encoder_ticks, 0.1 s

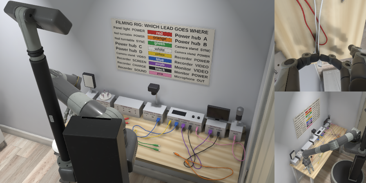R joints -62 76 -45 77 -97 -60 41, 587 391 48, 1 9 -100, -89 46 3, 0, tips 0 -15 158, 30 97 175, 0 8 160, -30 99 175. Torso joints 857. Base. Camera -809 -318 1312, 79 17 -59, 16 -99 -6
1341,2909,1539,2929,945,1366,2511,0,0,-15,158,30,97,175,0,8,160,-30,99,175,857,0,0,2048

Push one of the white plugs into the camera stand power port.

1325,2901,1544,2956,948,1378,2467,0,0,-5,152,30,95,176,0,-6,151,-30,98,175,857,0,0,2048
